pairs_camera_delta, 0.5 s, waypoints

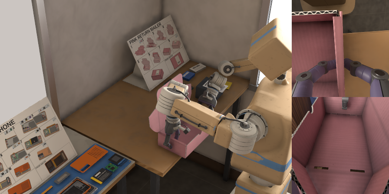R 249 118 2107, -46 86 -22, -82 -32 47, 126, tips 0 -86 139, 0 86 139. L 118 219 1968, 0 82 57, -61 46 -65, 3, tips 0 11 141, 0 -8 140. Base. Camera 2135, 0 -82 -57

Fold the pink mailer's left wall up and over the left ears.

R: position x=+0 y=+0 z=+0 rotation rx=-0.2 ry=+0.2 rz=-0.2 grip=-1 thumb thumb_x=+0 thumb_y=+0 thumb_z=+1 index index_x=+0 index_y=-1 index_z=+1 | L: position x=-1 y=+1 z=-2 rotation rx=-0.1 ry=-0.2 rz=-0.1 grip=-3 thumb thumb_x=+0 thumb_y=-9 thumb_z=-3 index index_x=+0 index_y=+15 index_z=-5 | base forward=+0 left=+0 turn_left=+0.0
